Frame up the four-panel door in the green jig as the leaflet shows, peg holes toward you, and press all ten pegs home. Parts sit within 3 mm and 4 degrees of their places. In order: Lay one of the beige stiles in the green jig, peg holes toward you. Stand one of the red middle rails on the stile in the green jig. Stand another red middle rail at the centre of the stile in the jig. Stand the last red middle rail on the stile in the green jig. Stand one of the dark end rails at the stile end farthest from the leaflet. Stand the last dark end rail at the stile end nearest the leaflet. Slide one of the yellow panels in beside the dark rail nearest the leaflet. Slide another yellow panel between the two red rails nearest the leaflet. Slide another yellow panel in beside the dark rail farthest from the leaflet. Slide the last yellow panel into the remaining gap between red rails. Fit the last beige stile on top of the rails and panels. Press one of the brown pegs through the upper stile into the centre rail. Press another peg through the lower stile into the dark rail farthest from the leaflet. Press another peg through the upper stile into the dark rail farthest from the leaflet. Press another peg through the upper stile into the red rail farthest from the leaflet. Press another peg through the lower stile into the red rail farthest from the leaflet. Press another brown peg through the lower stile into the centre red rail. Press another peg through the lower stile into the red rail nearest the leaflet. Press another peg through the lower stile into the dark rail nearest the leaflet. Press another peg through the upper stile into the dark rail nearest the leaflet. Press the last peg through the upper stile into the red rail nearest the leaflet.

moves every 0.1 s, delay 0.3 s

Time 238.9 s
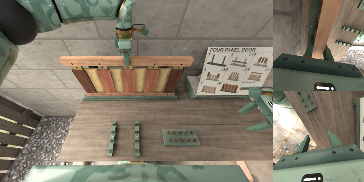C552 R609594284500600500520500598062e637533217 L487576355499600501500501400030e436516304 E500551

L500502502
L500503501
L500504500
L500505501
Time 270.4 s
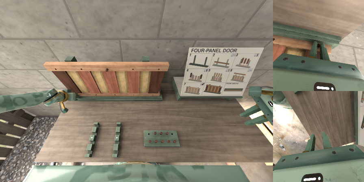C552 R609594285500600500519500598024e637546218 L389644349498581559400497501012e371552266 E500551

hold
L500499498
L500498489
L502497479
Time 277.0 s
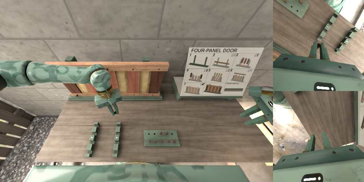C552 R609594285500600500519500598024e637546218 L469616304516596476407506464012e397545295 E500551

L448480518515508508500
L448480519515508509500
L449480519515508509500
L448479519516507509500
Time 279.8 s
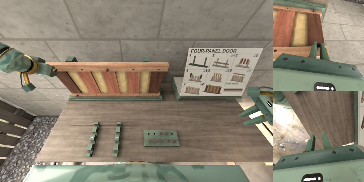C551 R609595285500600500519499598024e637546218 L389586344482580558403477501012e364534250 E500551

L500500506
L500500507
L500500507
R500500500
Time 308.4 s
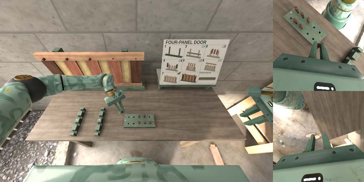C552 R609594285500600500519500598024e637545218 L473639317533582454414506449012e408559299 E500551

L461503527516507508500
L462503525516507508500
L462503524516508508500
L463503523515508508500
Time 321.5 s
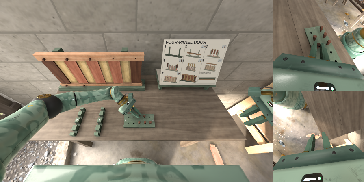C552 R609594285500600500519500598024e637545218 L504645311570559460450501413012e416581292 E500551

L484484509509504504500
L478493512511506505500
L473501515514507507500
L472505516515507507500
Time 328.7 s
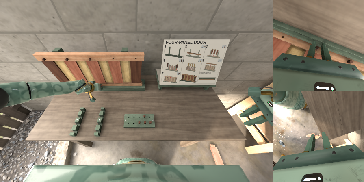C552 R609595285500600500519500598024e637545218 L429645368515579559402518501011e389559286 E500551

L500499503
L500499506
L499500509
L499499511
L500498513
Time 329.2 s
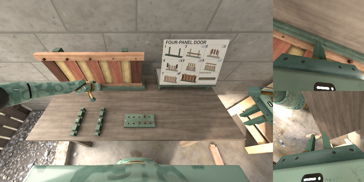C552 R609595285500600500519500598024e637545218 L429644369515579559402518501000e389559287 E500551

L500497515
L500498512
hold
hold
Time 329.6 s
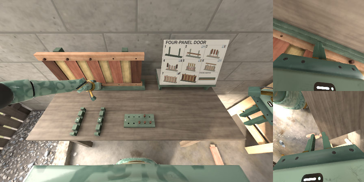C551 R609594285500600501519499598024e637546218 L429645371515580559402518501000e391559289 E500551

hold
hold
L499498507
L499497498
L501497486501499499500
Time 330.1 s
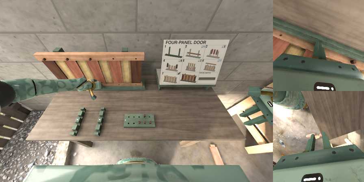C551 R609594285500600501519499598024e637546218 L429645372515580558402518501000e392558290 E500551

L506498471497498498500
L513495464493496496510
L521495466488495494507
L526497473485494493509
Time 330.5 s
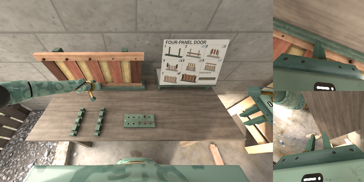C552 R609595285500600500519500598024e637545217 L429644367515580558402519500000e390558287 E500551

L528498476484493493500
L528497476484493493510
L528496475484493493500
L527496476484493493503
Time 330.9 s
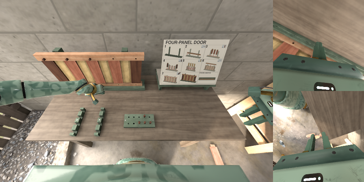C552 R609595285500600500519500598024e637545218 L440643354518588543405527485008e387555286 E500551

L528496476483494492500
L528496476483494492500
L529495475484493492500
L528496475484493493505
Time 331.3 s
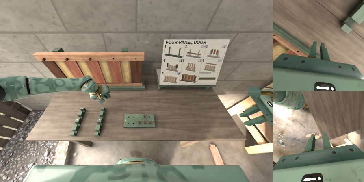C552 R609595285500600500519500598024e637545218 L450642345524594527410531471013e390554289 E500551

L528495476484493493500
L529495476484493492503
L528495476484493492500
L528495476484493492500
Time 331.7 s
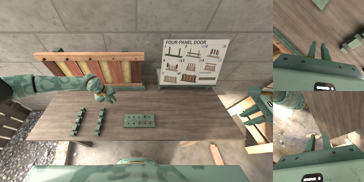C552 R609595285500600500519500598024e637545218 L462640335532594507417532454018e393555291 E500551

L528493477485493493500
L529494476484493493500
L529493477484494492500
L528494476484493492503e508511501
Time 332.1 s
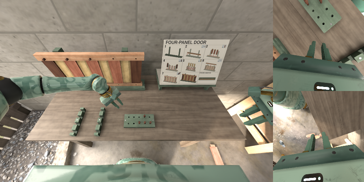C552 R609595285500600500519500598024e637545218 L474638325543590490426528438021e396558292 E500551

L528493477484493492500
L528493477484493492500
L529493477484493492500
L528493477485493493500
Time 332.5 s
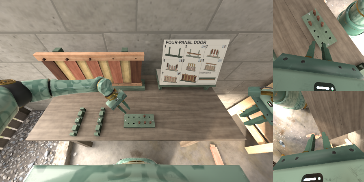C552 R609595285500600500519499598024e637545218 L488635314555579473437518424024e401564293 E500551

L527498478485493493500
L525504480486494493500
L516514487491496495500
L507520495
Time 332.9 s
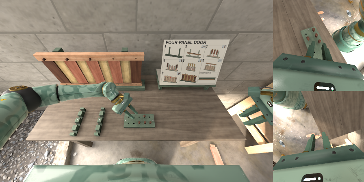C552 R609595285500600500519500598024e637545218 L499633305565567464446507416024e403569293 E500551

L501514499
hold
hold
L500506499500500500500
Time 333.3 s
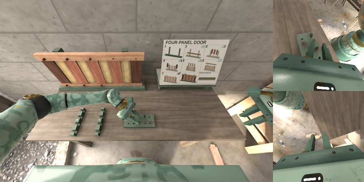C552 R609595285500600500519500598024e637545218 L505639300570559460450501413024e408578290 E500551

L500512499
L500514499
L499512500
L500508499
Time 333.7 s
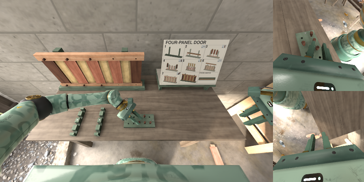C552 R609595285500600500519500598024e637545218 L505641300570559460450501413024e408579290 E500551

hold
L500500500
L499499500500500500476
hold
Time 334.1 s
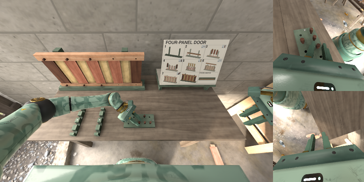C552 R609595285500600500519500598024e637545218 L505646300570559460450501413024e410582289 E500551

L500499500
hold
hold
hold
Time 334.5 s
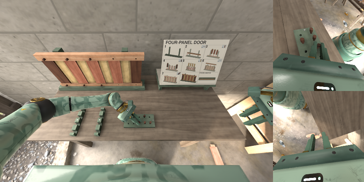C552 R609595285500600500519500598024e637545218 L505646300570559460450501413012e410582289 E500551

L500490500
L499481501501500500500
L495480505504502502500
L491485511508504504500
L488493516512506505500
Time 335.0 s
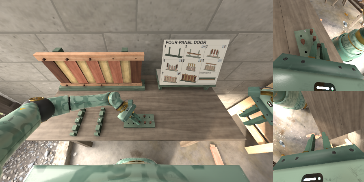C552 R609595285500600500519500598024e637545218 L505643300570559460450501413012e409581289 E500551

L486500519515507506500
L484504520516507507500
L484505521516507508500
L484505521515507508500
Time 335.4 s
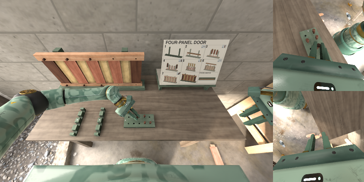C552 R609595285500600500519500598024e637545218 L501638306564568465444510417012e407574292 E500551

L485504521516507508500
L484504522516507507500
L484503522516507507500e500483506
L484503522516507507500
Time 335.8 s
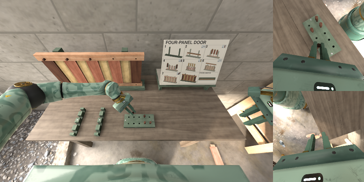C552 R609595285500600500519500598024e637545218 L494640315553581476434521427012e407567295 E500551

L485503521516507507500
L485503521516507508500
L485502521515506508500
L485502522515507507500
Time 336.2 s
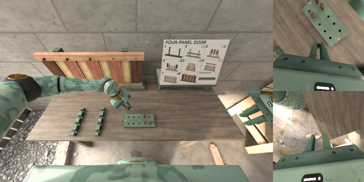C552 R609595285500600500519500598024e637545218 L487641324543590491425530441012e407561298 E500551

L485502522516507507500
L484502522516507507500
L485502522516507507500
L485501522516507507500
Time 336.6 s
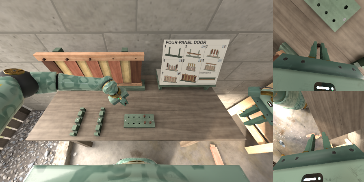C552 R609595285500600500519500598024e637545218 L481643333533594508416533457012e407557299 E500551

L485501521516506507500
L485501522516506507500
L486501522516507507500
L486500521516507507500
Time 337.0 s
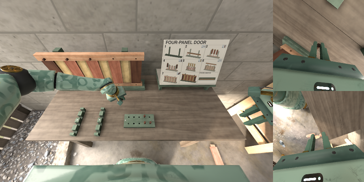C552 R609595285500600500519500598024e637545218 L474643343525593527409532474012e407554299 E500551

L485501521516506507500
L486501525515506507500
L488501528513506506500
L493502528508504504500
